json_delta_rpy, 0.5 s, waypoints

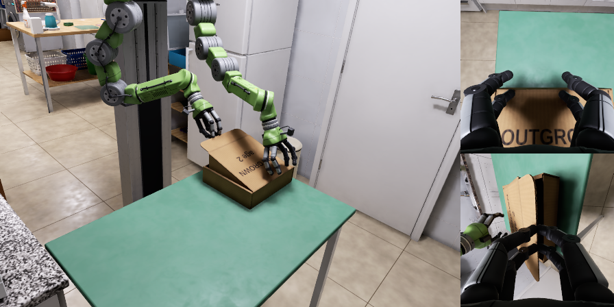R 441 -46 150, 72 -1 -69, -69 0 -72, 0, tips 18 -6 147, 18 5 147, -18 6 147, -18 -5 146. L 744 13 113, 50 -1 -87, -1 -100 0, 79, tips 19 48 147, 18 -48 147, -18 -48 147, -18 48 147. Base. Camera 1304 -947 747, -57 67 -48, 73 68 7

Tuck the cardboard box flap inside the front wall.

{"right": {"position": {"x": 0.3, "y": 0.1, "z": -0.3}, "thumb": {"thumb_x": 0.0, "thumb_y": 5.8, "thumb_z": -2.6}, "index": {"index_x": 0.0, "index_y": -8.3, "index_z": -3.7}, "middle": {"middle_x": 0.0, "middle_y": -8.8, "middle_z": -3.5}, "ring": {"ring_x": 0.0, "ring_y": 7.9, "ring_z": -3.4}}, "left": {"position": {"x": 2.1, "y": -0.1, "z": -17.4}, "thumb": {"thumb_x": 0.0, "thumb_y": 0.3, "thumb_z": 0.0}, "index": {"index_x": 0.0, "index_y": -0.3, "index_z": 0.0}, "middle": {"middle_x": 0.0, "middle_y": -0.3, "middle_z": 0.0}, "ring": {"ring_x": 0.0, "ring_y": 0.4, "ring_z": 0.0}}, "base": {"forward": -0.2, "left": 0.0, "turn_left": 0.0}}
